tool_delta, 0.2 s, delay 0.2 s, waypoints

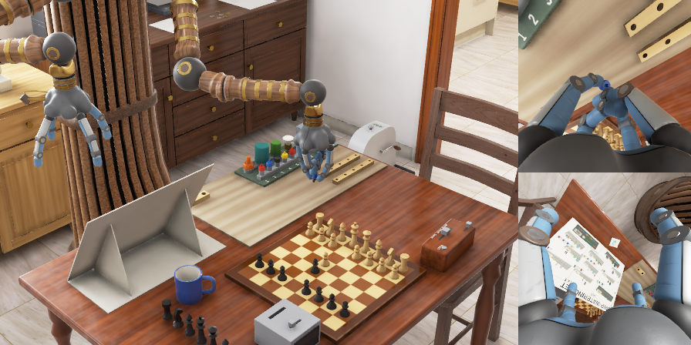R -509 953 1826, 0 100 0, 70 0 72, 195, tips 0 -110 179, 109 0 179, 0 109 179, -109 0 179. L 174 1216 2126, 5 100 -5, 57 1 82, 0, tips 0 -17 153, 18 2 182, 0 24 111, -15 0 181. Base. Camera 2042, 0 49 87, 100 1 0

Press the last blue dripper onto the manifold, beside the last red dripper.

R500500500500500500500t500500500i500500500m500500500r500500500 L497498499469500506500t500497496i494500497m500502502r506500497 B500500500
